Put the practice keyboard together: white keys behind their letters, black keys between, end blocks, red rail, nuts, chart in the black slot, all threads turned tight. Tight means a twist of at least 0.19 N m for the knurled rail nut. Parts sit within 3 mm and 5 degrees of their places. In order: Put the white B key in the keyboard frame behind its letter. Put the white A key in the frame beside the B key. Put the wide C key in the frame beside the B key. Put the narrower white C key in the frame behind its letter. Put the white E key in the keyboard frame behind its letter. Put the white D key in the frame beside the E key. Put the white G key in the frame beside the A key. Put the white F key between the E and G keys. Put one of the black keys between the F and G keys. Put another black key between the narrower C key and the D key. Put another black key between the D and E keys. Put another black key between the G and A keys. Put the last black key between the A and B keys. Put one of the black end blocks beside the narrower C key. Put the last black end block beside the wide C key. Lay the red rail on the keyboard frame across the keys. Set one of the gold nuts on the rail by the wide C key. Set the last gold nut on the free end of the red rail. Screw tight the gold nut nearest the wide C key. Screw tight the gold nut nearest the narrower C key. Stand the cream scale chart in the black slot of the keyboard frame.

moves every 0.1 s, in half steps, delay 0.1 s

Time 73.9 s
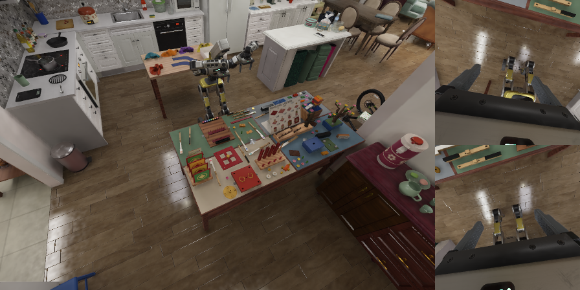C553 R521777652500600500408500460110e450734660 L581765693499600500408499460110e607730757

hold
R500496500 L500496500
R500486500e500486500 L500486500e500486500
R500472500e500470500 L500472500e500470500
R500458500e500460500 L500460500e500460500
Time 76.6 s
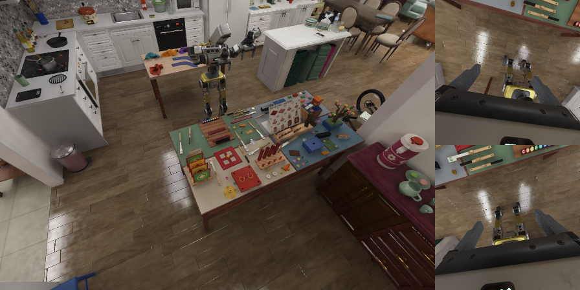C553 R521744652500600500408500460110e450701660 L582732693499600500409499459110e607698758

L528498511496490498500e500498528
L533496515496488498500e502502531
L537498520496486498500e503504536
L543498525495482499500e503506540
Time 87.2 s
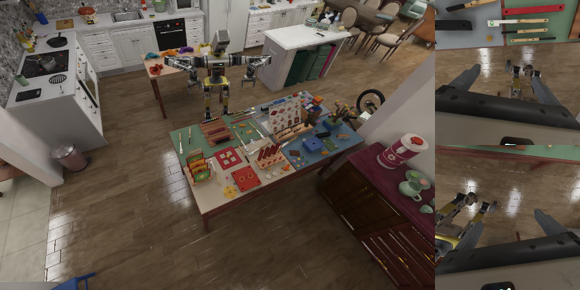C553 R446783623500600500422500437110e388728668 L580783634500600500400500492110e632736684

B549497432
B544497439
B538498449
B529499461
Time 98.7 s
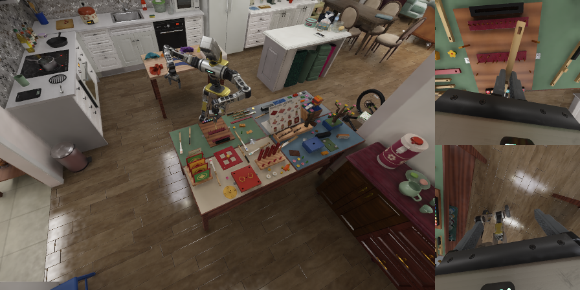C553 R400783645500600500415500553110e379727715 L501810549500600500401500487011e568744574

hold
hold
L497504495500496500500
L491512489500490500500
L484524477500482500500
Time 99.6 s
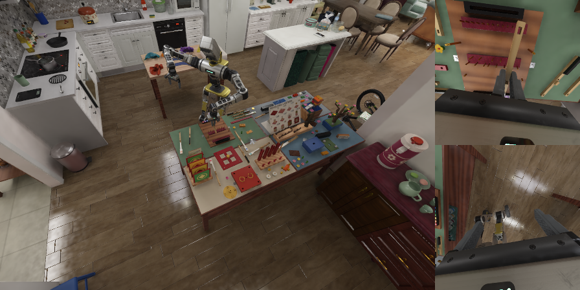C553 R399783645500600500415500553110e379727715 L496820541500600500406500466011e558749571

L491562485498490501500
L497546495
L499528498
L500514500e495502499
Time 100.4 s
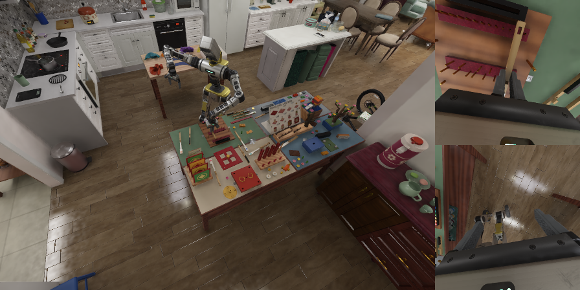C553 R399783645500600500415500553110e379727715 L494833538500600499408499460011e554754571

hold
L500502500
L500504500500498500500
L500508500
L502510499
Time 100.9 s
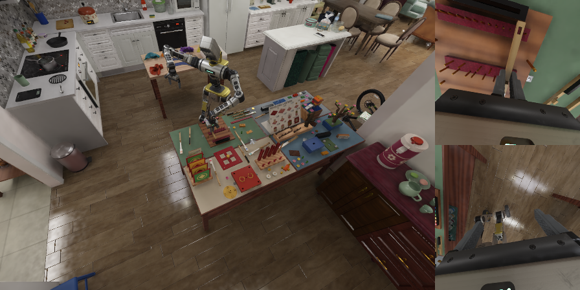C553 R399783645500600500415500553110e379727715 L494834538500600500409499459011e554754571

L502510499
L500510500
L500510500
L499510498
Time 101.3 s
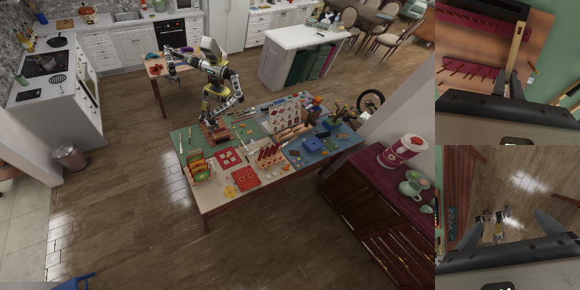C553 R399783645500600500415500553110e379727715 L494837538500600500409500459011e554755571

L499510498
L500510500
L500508500
L500510500
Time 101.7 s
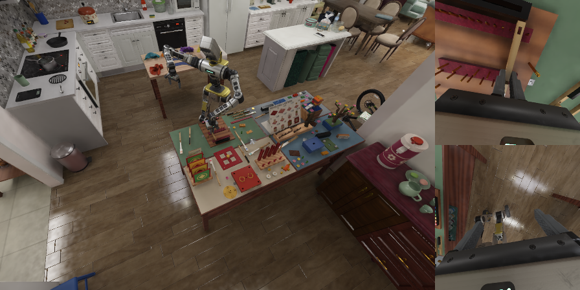C553 R399783645500600500415500553110e379727715 L494839538500600500409500459011e553757571

L500510500
L500510500
L500508500
L500510500
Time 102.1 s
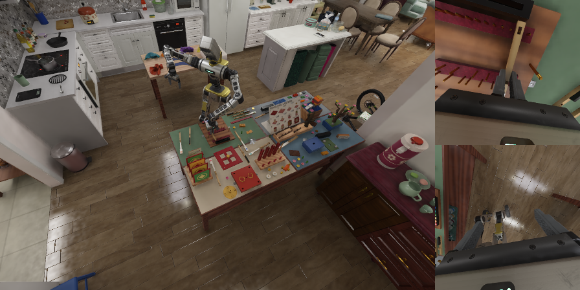C553 R399783645500600500415500553110e379727715 L494841538500600500409500459011e552758571

L500510500
L500508500
L500506500
hold
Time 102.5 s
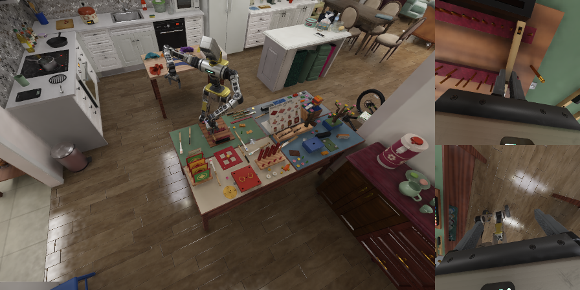C553 R399783645500600500415500553110e379727715 L494843538500600500409499459011e552759571

L500502500500500500510
L500502500500500500505
hold
hold
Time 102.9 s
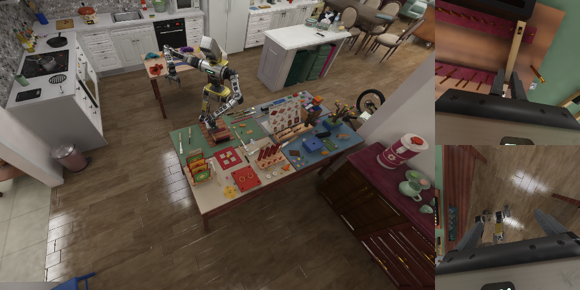C553 R399783645500600500415500553110e379727715 L494843538499600500409499459016e552759571

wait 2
L500488500
L500472500
L500448500500502500500
L503430501500504500500
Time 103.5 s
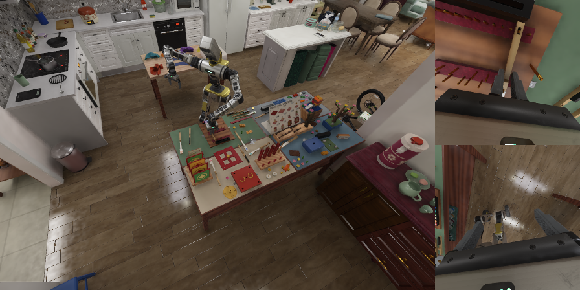C553 R399783645500600500415500553110e379727715 L494839538500600500409499459016e554756571

L513426499500520500500e523462500
L528436500502538499505
L540456497502552499500
L548474494500562500500
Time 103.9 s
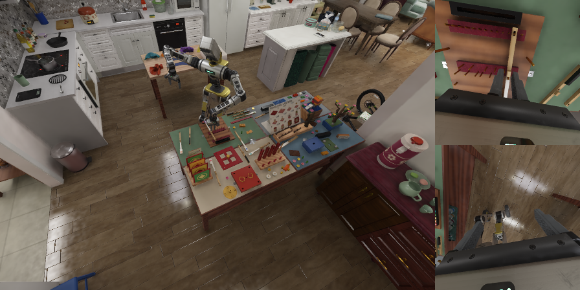C553 R399783645500600500415500553110e379727715 L498824538500600500402500478021e561750572

L551488495499568498500
L550496498499570498500e540494513
L550500498502570499500e539494514
L551500495502570499500e536498513
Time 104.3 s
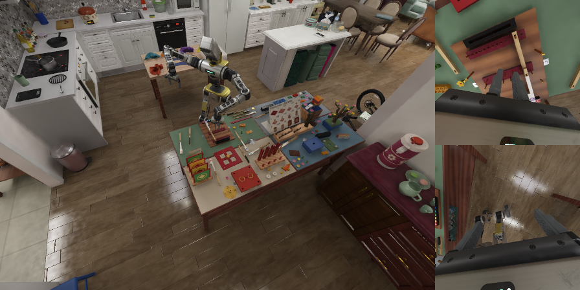C553 R399783645500600499415500553110e379727715 L509821537500600499404500529021e570749575

L551500495500570500500e537502515
L549500496500570500500e535500516
L549502496500568500500
L549500496499568498500
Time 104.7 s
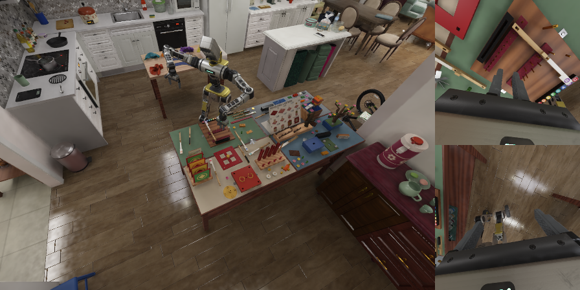C553 R400783645500600500415500553110e379727715 L520821536500600500432500573021e578749578

L552500497499570498500
L552502497500570500500
L551502495502570499500
L551500495502570499500
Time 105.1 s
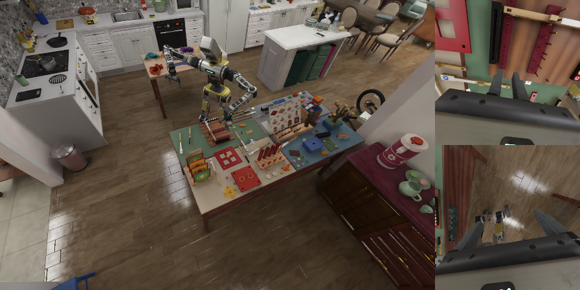C553 R399783645500600500415500553110e379727715 L531822536499600500478500598021e585750582

L551500495500570500500
L550502498499568498500
L550502498499568498500
L551500495500570500500
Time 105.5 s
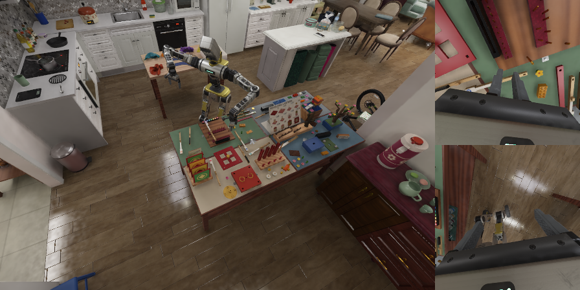C553 R399783645500600500415500553110e379727715 L542822535500600500530500596021e591750587

L551502495500570500500
L549506496500570500500
L549516496500570500500
L547528497500566500500
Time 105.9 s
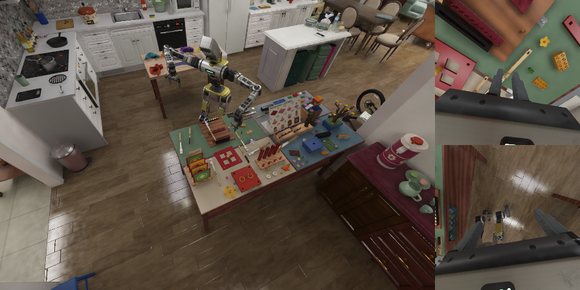C553 R399783645500600500415500553110e379727715 L554823534500600500574500567021e596751591

L536544497499550498500e504500502
L524554497499532498500
L511546498500516500500
L504534500500506500500
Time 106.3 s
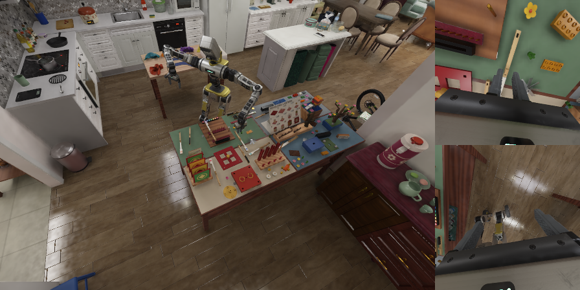C553 R399783645500600500415500553110e379726715 L561833533500600500592500540021e596752591

L500516500
hold
hold
L500500500
hold
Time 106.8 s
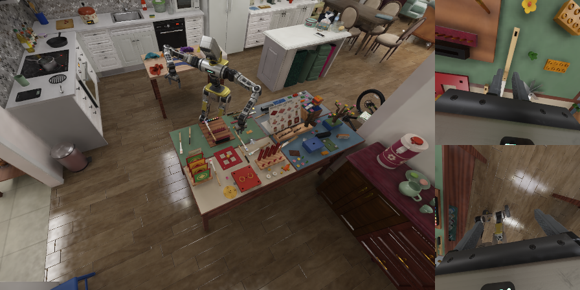C553 R399783645500600500415500553110e379726715 L561836533500600500592500539021e595752591

hold
L502510499
L502520496
L502530496500498500500
L502536499
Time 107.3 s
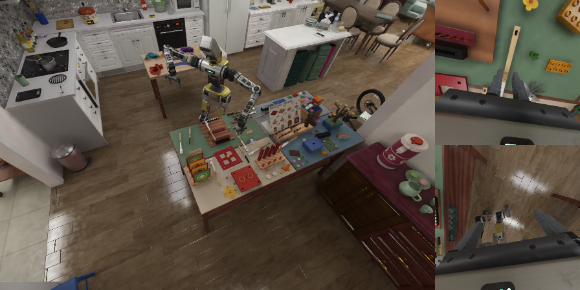C553 R399783645500600500415500553110e379726715 L561840533500600500592500539021e594753589

L500540500
L499538498
L500532500
L501524502
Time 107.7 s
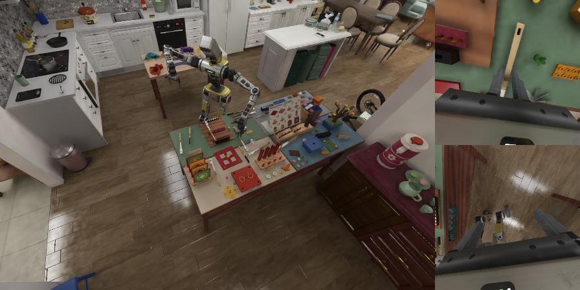C553 R399783645500600500415500553110e379726715 L561848533500600500592500540021e591756587

L500514500
hold
hold
L500498500500500500479
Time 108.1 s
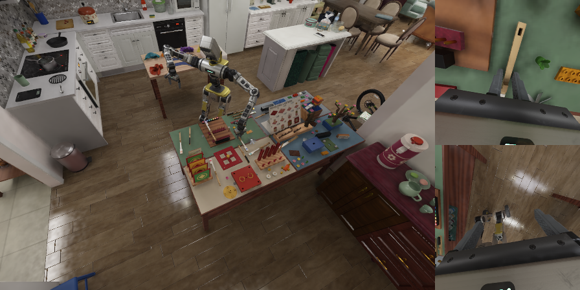C553 R399783645500600500415500553110e379726715 L561850533500600500592500540021e591757587

hold
hold
hold
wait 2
L500488500
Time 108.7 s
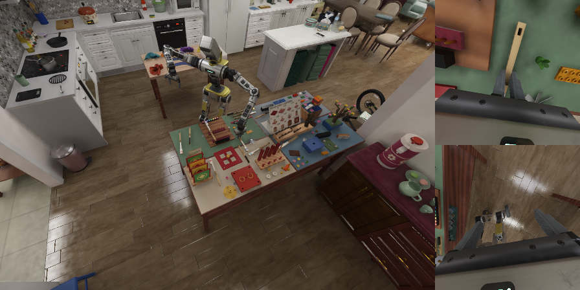C553 R399783645500600500415500553110e379726715 L561850533500600500592500540011e591756587

L500470500
L500444500
L500422500
L496412500500494500500
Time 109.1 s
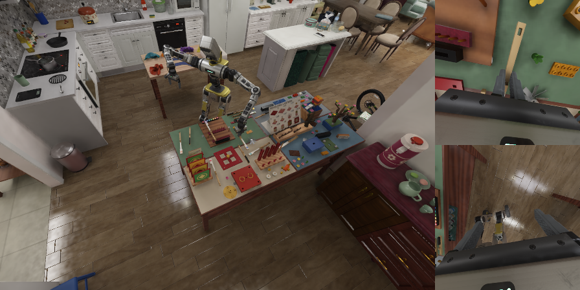C553 R399783645500600500415500553110e379726715 L561838533500600500592500540011e595753590

L489414502500484500500
L474432504502462499500
L462452507502442499500
Re502500499 L454472504500434500500e487488487
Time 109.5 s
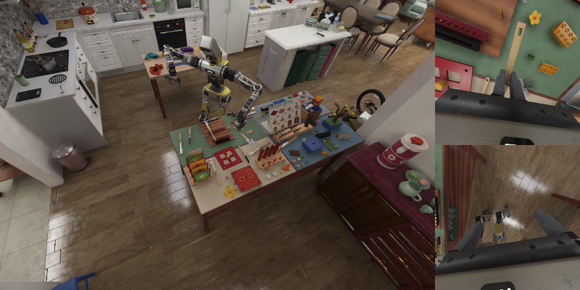C553 R399783645500600500415500553110e379726715 L556823534500600500578500563011e596751591

L452484506498430501500
L452492506501428502500
L453498507501428502500
L452500506500428500500
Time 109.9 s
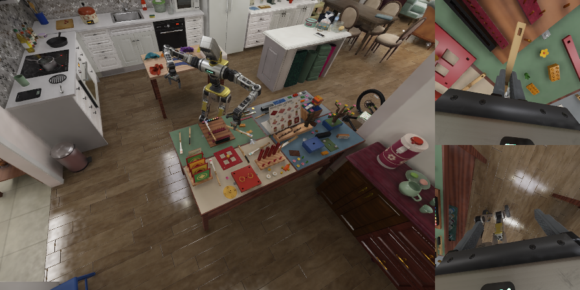C553 R399783645500600500415500553110e379726715 L546821535500600500535500594011e592750588

L452500506500430500500
L451500508500430500500
Re501500502 L453500507500428500500e475492482
L452500506499428503500
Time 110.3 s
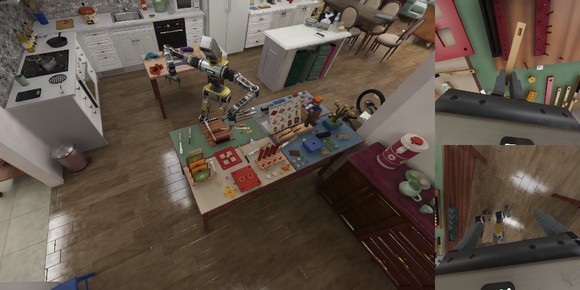C553 R399783645500600500415500553110e379726715 L535821536500600500482500598011e587749584

L452498506499428503500
L453498507500428500500
L452498506500428500500
L452500506500428500500
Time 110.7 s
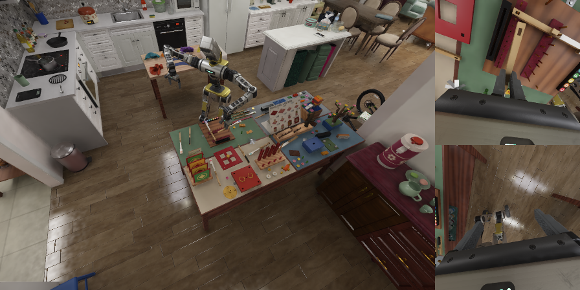C553 R399783645500600500415500553110e379726715 L524820538500600500434500575011e581749580

L453500507500428500500e466496483
L453500507501428502500e467490485
L452498506501428502500e467496485
L452500506500428500500e466500486
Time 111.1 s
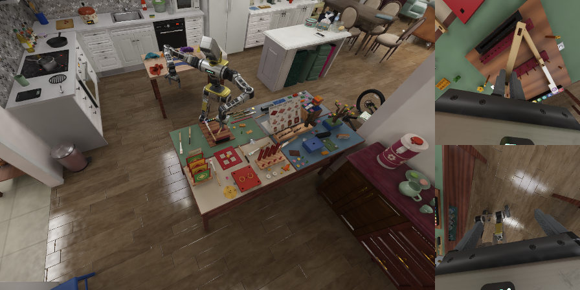C553 R399783645500600500415500553110e379726715 L514820539500600500404500529011e574748576

L453504507500428500500
L452512506498428501500
L455524506500432500500
L464540506501446502500
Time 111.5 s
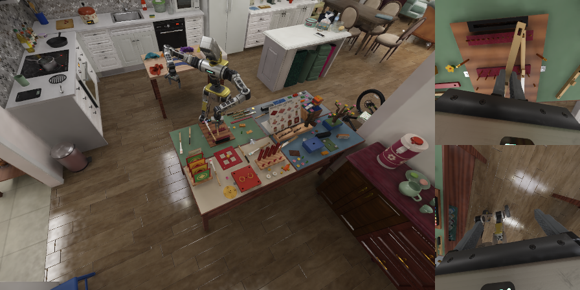C553 R399783645500600500415500553110e379726715 L503823540500600500403500476011e565750573

L476552503501462502500
L488546500498480501500
L496532500
L500516500500498500500e495502499
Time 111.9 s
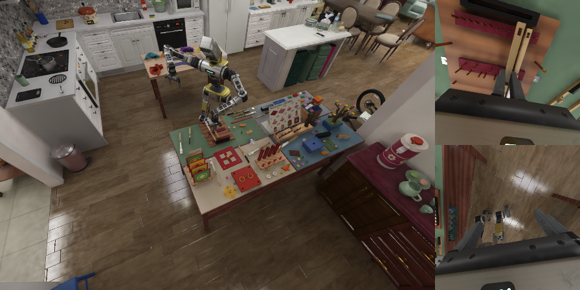C553 R399783645500600500415500553110e379726715 L500833541500600500409500459011e561754572

Le497496499
hold
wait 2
L500502500
L500506500
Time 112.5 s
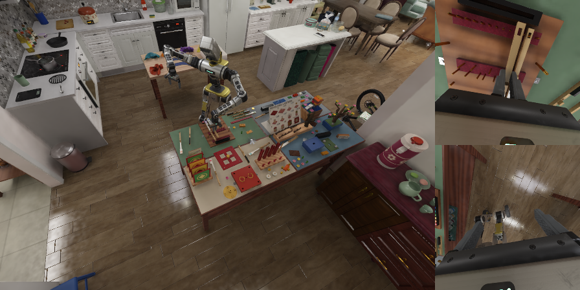C553 R399783645500600500415500553110e379726715 L500834541500600500409500459011e561754572

L500510500
L500510500
L500510500
L500510500
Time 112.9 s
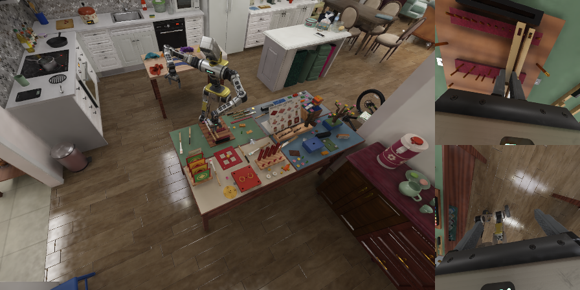C553 R399783645500600500415500553110e379726715 L500836541500600500409500459011e560755572

L500510500
L500510500
L500510500
L500508500
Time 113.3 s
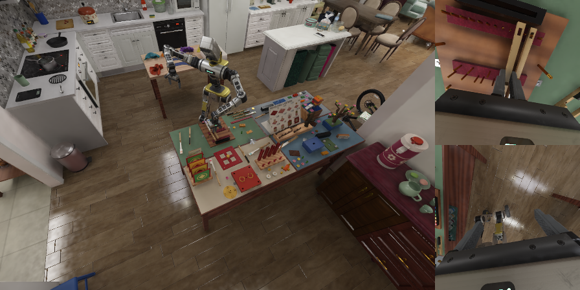C553 R399783645500600500415500553110e379726715 L500838541500600500409500459011e560756572

L500508500
L500510500
L500510500
L500510500
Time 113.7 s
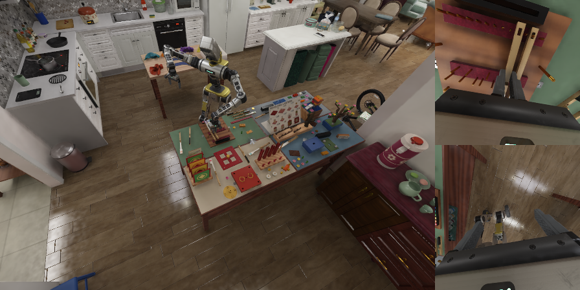C553 R399783645500600500415500553110e379726715 L500840541500600500409500459011e559757572

L500510500
L499510498
L499510498
L500508500
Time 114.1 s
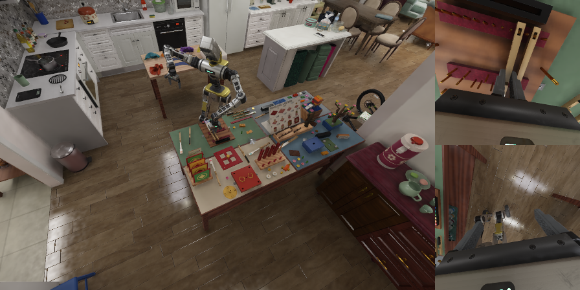C553 R399783645500600500415500553110e379726715 L500842541500600500409500459011e558758572

L500506500
L500502500
L500502500499500498510
L500502500499500498505
